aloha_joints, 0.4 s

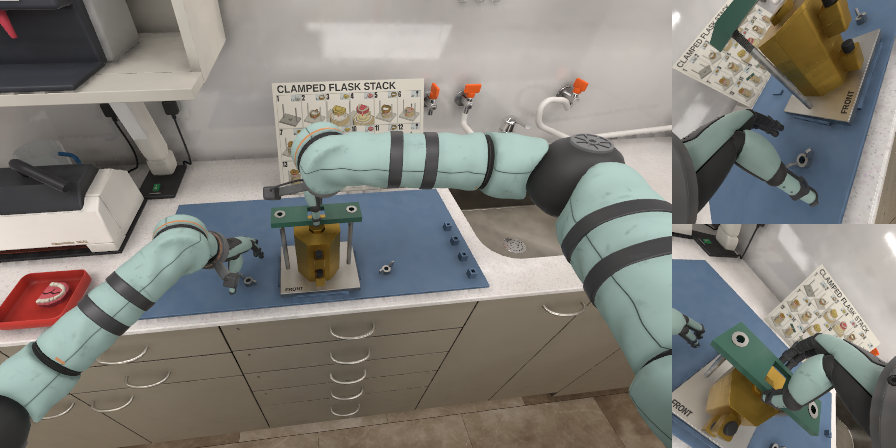R joints 83 42 -74 98 81 -96 111, 544 -75 182, -1 0 -100, 100 -10 -1, 38, tips 13 14 104, 19 64 105, 4 64 105. L joints 44 29 -39 91 61 -79 39, 534 78 52, 0 0 -100, -84 55 0, 81, tips 13 11 103, 18 -89 104, 3 -89 105. Torso joints 338. Camera 99 -17 582, 70 -15 -69, -20 -98 1
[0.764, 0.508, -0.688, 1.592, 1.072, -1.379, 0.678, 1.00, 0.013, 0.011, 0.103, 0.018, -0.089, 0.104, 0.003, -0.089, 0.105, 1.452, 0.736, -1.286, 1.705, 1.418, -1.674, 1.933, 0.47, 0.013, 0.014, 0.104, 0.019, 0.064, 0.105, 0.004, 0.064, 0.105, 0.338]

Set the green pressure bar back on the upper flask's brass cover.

[0.763, 0.509, -0.688, 1.594, 1.072, -1.379, 0.679, 1.00, 0.013, 0.011, 0.103, 0.018, -0.089, 0.104, 0.003, -0.089, 0.105, 1.416, 0.723, -1.300, 1.701, 1.366, -1.649, 1.939, 0.29, 0.016, 0.042, 0.096, 0.017, 0.046, 0.101, 0.004, 0.053, 0.102, 0.338]
